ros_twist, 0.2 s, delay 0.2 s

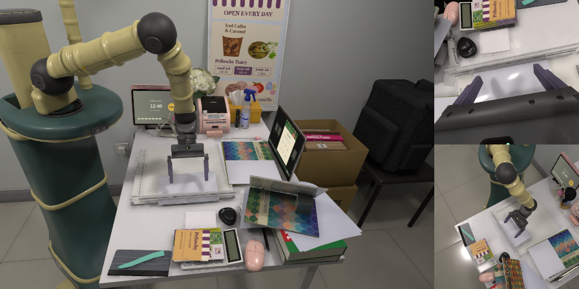R 458 181 73, 44 -41 -80, -68 -73 0, 110. Camera 933 -326 670, -49 68 -55, 79 61 5

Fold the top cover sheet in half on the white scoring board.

twist: {linear: {x: -0.123, y: 0.112, z: 0.005}, angular: {x: 0.00, y: -0.02, z: -0.03}}
gripper: {position: 0.110}
